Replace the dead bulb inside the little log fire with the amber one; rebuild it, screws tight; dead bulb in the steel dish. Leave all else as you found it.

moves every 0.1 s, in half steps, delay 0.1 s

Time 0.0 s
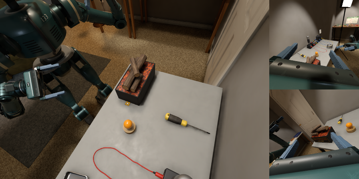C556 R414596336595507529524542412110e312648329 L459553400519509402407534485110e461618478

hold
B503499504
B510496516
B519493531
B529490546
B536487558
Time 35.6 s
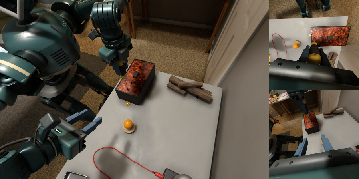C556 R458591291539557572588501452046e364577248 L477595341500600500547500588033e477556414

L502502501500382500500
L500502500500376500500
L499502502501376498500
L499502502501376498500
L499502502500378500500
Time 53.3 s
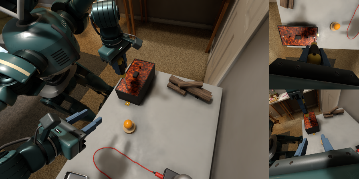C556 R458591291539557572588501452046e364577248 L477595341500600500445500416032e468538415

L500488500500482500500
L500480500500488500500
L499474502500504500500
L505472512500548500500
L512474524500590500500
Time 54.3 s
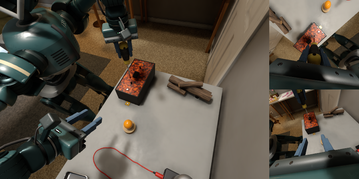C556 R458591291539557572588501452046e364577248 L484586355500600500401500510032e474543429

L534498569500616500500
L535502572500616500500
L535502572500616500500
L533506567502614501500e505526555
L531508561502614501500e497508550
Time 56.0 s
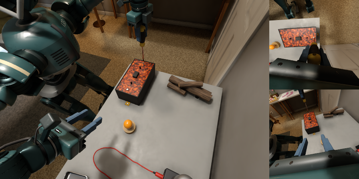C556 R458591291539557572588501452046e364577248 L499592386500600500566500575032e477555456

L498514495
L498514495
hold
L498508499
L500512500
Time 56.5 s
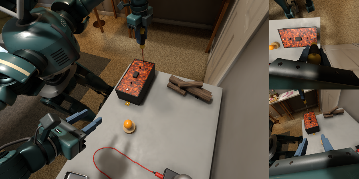C556 R458591291539557572588501452046e364577248 L498595385500600500566500575032e477556455

hold
hold
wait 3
L500504500500452500500
L500504500500404500500
L499502502500384500500e492480503
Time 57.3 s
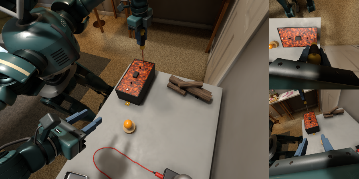C556 R458591291539557572588501452046e364577248 L498596385500600500548500588032e477556455

L499502502500380500500
L499502502500378500500
L500502500500378500500
L500502500500382500500e491480500
L500502500500380500500
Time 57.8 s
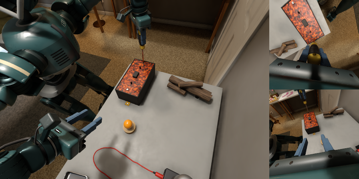C556 R458591291539557572588501452046e364577248 L498596385500600500436500577032e475550456

L500502500500380500500
L500502500500380500500e489476499
L498502499500380500500
L498502499500382500500
L498502499500382500500
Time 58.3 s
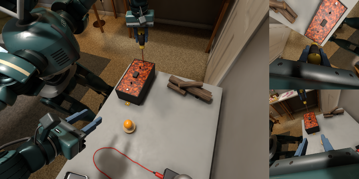C556 R458591291539557572588501452046e364577248 L498596385500600500400500491032e472545455

L498502499500380500500e488476498
L498502499500380500500
L499502497500380500500
L501502498500382500500e484474492
L501502498500382500500
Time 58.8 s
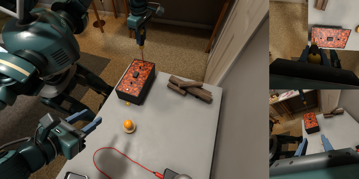C556 R458591291539557572588501452046e364577248 L498596385500600500462500407032e469538454

L501502498501382498500
L501502498501380498500
L501502498501380498500e482470486
L503502499500380500500
L503502499500382500500
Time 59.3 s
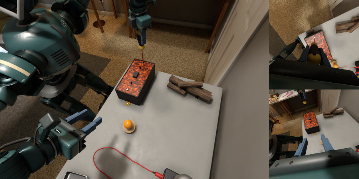C556 R458591291539557572588501452046e364577248 L498596385500600500564500423032e464531451

L503502499501388498500
L500502500501428498500e483478485
hold
L502502501500496500500
hold
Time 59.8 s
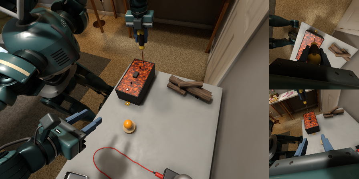C556 R458591291539557572588501452046e364577248 L498596385500600499597500477032e461527449

hold
L500494500
L501488498501510498500
L499488497501552498500
L498494499500596500500
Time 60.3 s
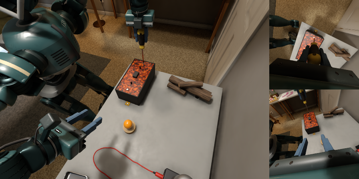C556 R458591291539557572588501452046e364577248 L498594385500600500596500471032e462528449

L499500502499616502500
L498500504499622502500
L499500502500622500500e516526513
L499500502500624500500
L499500502500622500500
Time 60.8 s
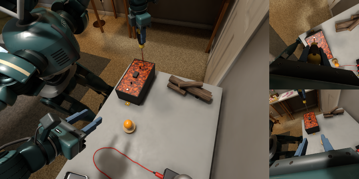C556 R458591291539557572588501452046e364578248 L498594385500600500521500402032e467536453

L499500502499624502500
L500500500499622502500e514524507
L502500501497622501500
L502500501498624499500
L501500503500624500500e512522504
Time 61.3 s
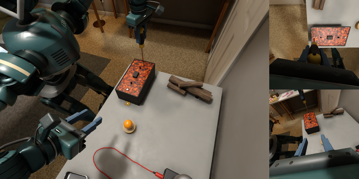C556 R458591291539557572588501452046e364577248 L498594385500600500422500438032e471543456

L502500501500624500500
L503500499499624502500
L503500499499624502500e511520501
L502500501500622500500
L501500498500622500500
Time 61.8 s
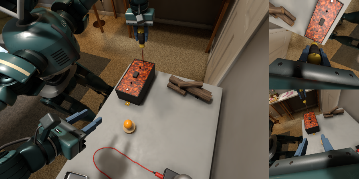C556 R458591291539557572588501452046e364577248 L498594385500600500410500544032e474548456

L501500498500622500500
L501500498499624502500e508518497
L499500497499624502500
L499500497500622500500
L499502497500614500500e505514498
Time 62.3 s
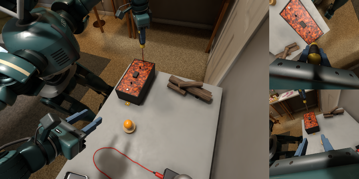C556 R458591291539557572588501452046e364577248 L499594385500600500511500599032e477554455

L499506497500576500500
L500512500500520500500
L501510503500454500500
L501504503500406500500
L501504503500382500500
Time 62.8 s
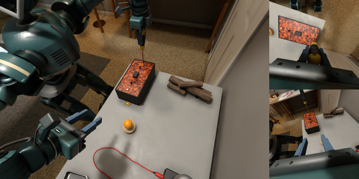C556 R458591291539557572588501452046e364577248 L499596385500600500511500599032e477555456

L499502502501374498500e490478502
L499502502503374499500
L499502502502374501500
L499502502500376500500e490478502
L499502502500376500500
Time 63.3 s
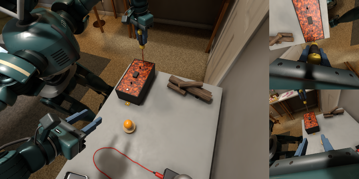C556 R458591291539557572588501452046e364577248 L498595385500600500421500562032e474550456

L497502501501376498500
L498502499502378501500e490478497
L498502499500378500500
L498502499500376500500
L498502499500376500500e487474495
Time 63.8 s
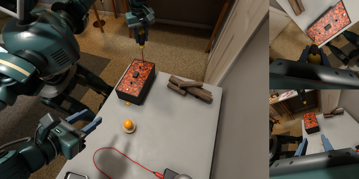C556 R458591291539557572588501452046e364577248 L498595385500600500415500447032e472544456

L499502497500376500500
L499502497500376500500
L499502497500376500500
L501502498500378500500e483470489
L501502498500376500500
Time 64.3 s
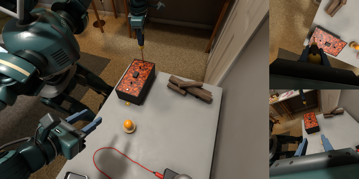C556 R458591291539557572588501452046e364577248 L498595385500600500511500401032e468537454

L501502498502376501500
L502502496503378499500
L501502498501376498500
L503502499501386498500e480470483
L502502501500426500500
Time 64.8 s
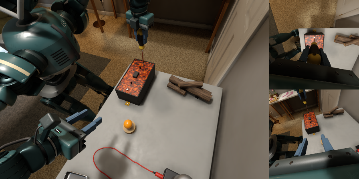C556 R458591291539557572588501452046e364577248 L498595385500600500594500465032e463529450

L503502499500472500500
hold
hold
L500494500
L500488500500510500500
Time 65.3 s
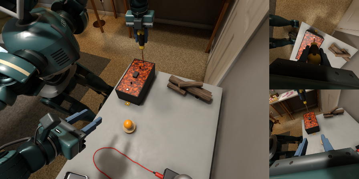C556 R458591291539557572588501452046e364577248 L498595385500600500597500477032e462528449

L498488499500550500500
L498494499500596500500
L497500501500618500500
L497500501500622500500e517528515
L499500502499624502500
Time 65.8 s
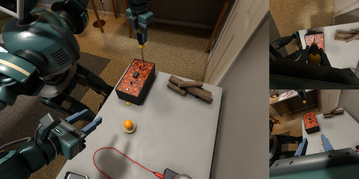C556 R458591291539557572588501452046e364577248 L498594385500600500552500414032e466533452

L499500502499622502500
L500500504499622502500e516526513
L500500504498622499500
L501500503498624499500
L502500501499624502500e513524505
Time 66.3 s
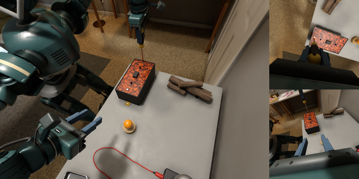C556 R458591291539557572588501452046e364577248 L498594386500600500437500423032e470541455

L502500501499624502500
L502500501500622500500
L502500501500622500500
L503500499499622502500e509520500
L503500499499622502500
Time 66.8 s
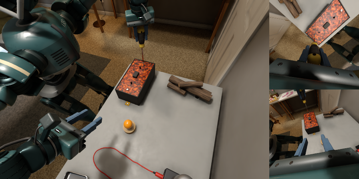C556 R458591291539557572588501452046e364577248 L498594386500600500401500512032e473547456

L503500499500624500500
L503500499500624500500e509518500
L501500498499622502500
L501500498499624502500
L502500496499622502500
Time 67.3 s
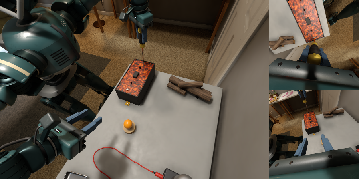C556 R458591291539557572588501452046e364577248 L499594385500600500478500598032e476553456

L500500496500624500500e506516497
L497500496500614500500
L498506499500572500500
L500512500500522500500
L502510501500456500500
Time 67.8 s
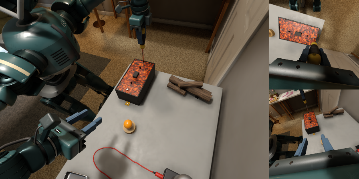C556 R458591291539557572588501452046e364577248 L499595385500600500541500591032e478556455

L501504503500406500500e493484505
L501502503501380498500
L499502502501376498500
L499502502501378498500
L498502504500376500500e491480504
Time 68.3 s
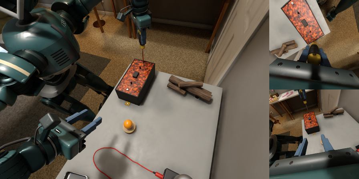C556 R458591291539557572588501452046e364577248 L499595385500600500437500578032e476553456

L498502504500376500500
L497502501500378500500
L497502501502378501500e489478499
L498502499502376501500
L496502498502376501500
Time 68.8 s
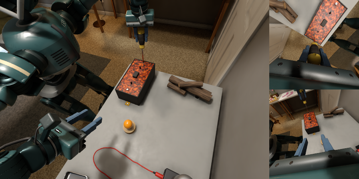C556 R458591291539557572588501452046e364577248 L498595386500600500401500489032e473547456

L496502498503376499500
L496502498500376500500e487472495
L498502499500376500500
L499502497500376500500
L499502497502376501500
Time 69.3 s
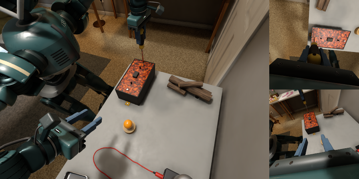C556 R458591291539557572588501452046e364577248 L497595385500600500478500402032e470540455

L499502497502378501500e485472490
L501502498500378500500
L501502498500374500500
L502502496502376501500
L502502496502378501500e481468481
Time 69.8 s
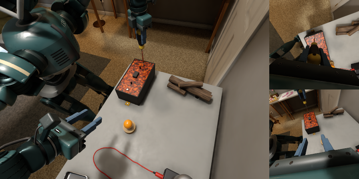C556 R458591291539557572588501452046e364577248 L498595385500600500578500437032e466533452

L503502499500384500500
L503502499501426498500
L501502498500472500500
hold
hold
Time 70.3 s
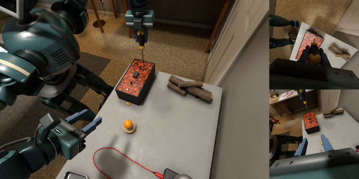C556 R458591291539557572588501452046e364577248 L498595384500600500597500477032e463529450

L500494500
L502488501500510500500
L500488500500550500500
L497494501500596500500
L497500501500618500500
L499500502499622502500
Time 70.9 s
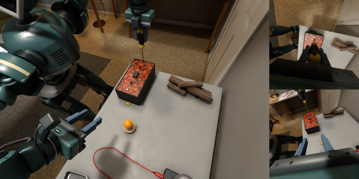C556 R458591291539557572588501452046e364577248 L498594384500600500577500436032e466533452

L499500502499624502500e514526512
L499500502497624501500
L499500502498622499500
L499500502500622500500
L501500503500622500500e513522505
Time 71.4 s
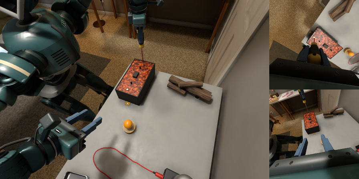C556 R458591291539557572588501452046e364577248 L497594385500600500465500406032e470541455

L502500501499622502500
L501500503499624502500
L502500501500624500500
L502500501498622499500e510520503
L502500501499622502500
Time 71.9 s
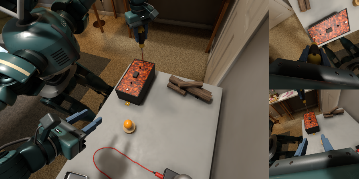C556 R458591291539557572588501452046e364577248 L498594385500600500402500478032e473547456

L502500501499624502500
L503500499500624500500e508518497
L501500498500624500500
L502498496500622500500
L502500496499624502500
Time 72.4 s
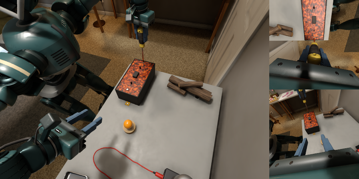C556 R458591291539557572588501452046e364577248 L498594385500600500447500585032e476552456

L501500498499624502500e506512497
L501500498500624500500
L499500497500616500500
L499508497500574500500
L500512500500520500500
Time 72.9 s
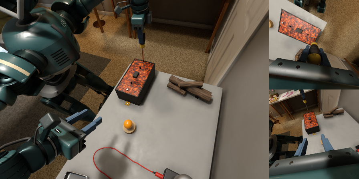C556 R458591291539557572588501452046e364577248 L499594385500600500538500592032e478556455

L501510503500456500500
L501504503500404500500
L501502503500382500500e491478504
L499502502501376498500
L499502502501378498500
